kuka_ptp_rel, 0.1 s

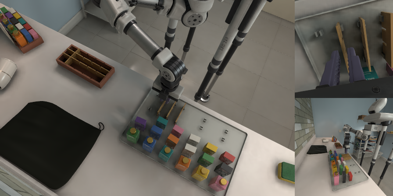R joints 44 108 -92 136 -79 76 77, 542 136 67, -1 -1 -100, -22 97 0, 14. Torso joints 632. Base. Camera 940 339 901, -37 -28 -89, -67 74 5

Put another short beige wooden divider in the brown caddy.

PTP_REL {A1 -0.05, A2 -0.32, A3 -0.84, A4 0.10, A5 -0.84, A6 -0.37, A7 0.10}
